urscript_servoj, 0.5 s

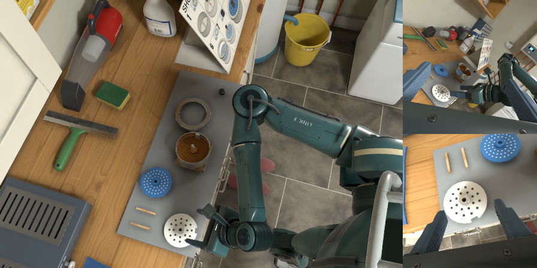R joints 88 22 -99 125 -137 100 112, 434 -55 88, 67 -11 -74, -16 -99 0, 70. L joints 26 31 16 117 -75 81 -5, 431 202 298, 35 -94 -7, -84 -34 42, 110. Torso joints 421. Base. Camera 354 106 1064, 11 -39 -91, -98 -19 -4
servoj([1.5287, 0.3801, -1.7287, 2.1743, -2.3864, 1.7442, 1.9471]) # right
rq_move(93) # right
servoj([0.4583, 0.5468, 0.2736, 2.0497, -1.3097, 1.4146, -0.0856]) # left
rq_move(0) # left
set_torso([0.421])
set_base([0.000, 0.000, 0.0000])

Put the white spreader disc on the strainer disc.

servoj([1.5140, 0.3573, -1.7429, 2.1514, -2.4198, 1.7159, 1.9308]) # right
rq_move(169) # right
servoj([0.4577, 0.5459, 0.2733, 2.0492, -1.3104, 1.4147, -0.0865]) # left
